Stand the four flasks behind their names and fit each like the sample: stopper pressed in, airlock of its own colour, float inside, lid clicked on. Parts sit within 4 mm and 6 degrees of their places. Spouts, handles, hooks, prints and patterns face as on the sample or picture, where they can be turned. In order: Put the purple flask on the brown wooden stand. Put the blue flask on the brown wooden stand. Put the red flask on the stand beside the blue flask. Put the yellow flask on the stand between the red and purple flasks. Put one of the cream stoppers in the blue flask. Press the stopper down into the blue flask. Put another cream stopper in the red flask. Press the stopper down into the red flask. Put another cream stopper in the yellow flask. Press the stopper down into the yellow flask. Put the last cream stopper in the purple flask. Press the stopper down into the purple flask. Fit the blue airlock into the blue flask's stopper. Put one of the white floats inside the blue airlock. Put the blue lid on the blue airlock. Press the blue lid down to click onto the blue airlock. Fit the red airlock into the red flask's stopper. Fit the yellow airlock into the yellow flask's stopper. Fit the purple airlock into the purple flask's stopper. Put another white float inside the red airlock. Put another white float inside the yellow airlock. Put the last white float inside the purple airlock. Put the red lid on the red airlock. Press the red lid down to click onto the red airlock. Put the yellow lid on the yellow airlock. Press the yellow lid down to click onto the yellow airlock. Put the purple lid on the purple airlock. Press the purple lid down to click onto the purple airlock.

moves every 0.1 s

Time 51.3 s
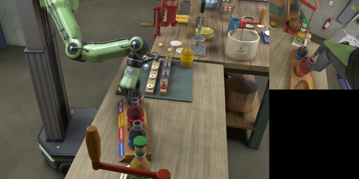C537 R499692484508600496452500412018t516524625i516569626m507545563r490543556e439660533

R500498501
R501499501500499500500
R502500500500498500500
R502500500500498500500
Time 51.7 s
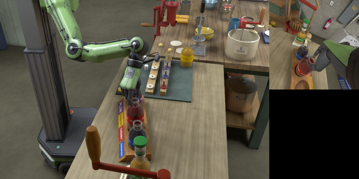C537 R500692484508600496453500412018t516524625i516569626m507545563r490543556e439660533

R502500500500498499500
R501500500499498499500
R500504501
R500508501500499500500
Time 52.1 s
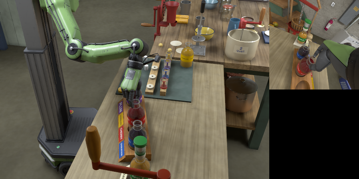C537 R500694484509600495455500411018t516524625i516569626m507545563r490543556e438661534

R501510501500499499500
R501508500499499498500
R502507500
R502505501499500498500
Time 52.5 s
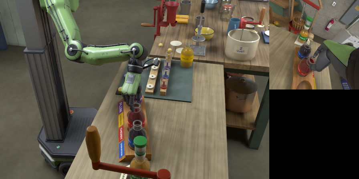C537 R501699484510599495456500410018t516524625i516569626m507545563r490543556e438663534

R501503501499500498500
hold
R500498501
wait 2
R500497502500499500500
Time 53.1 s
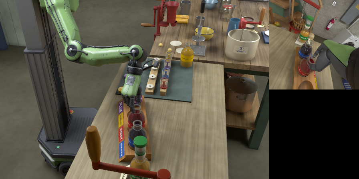C537 R501700484511599494456500410018t516524625i516569626m507545563r490543556e437663535

hold
R500497502500499500500
hold
hold
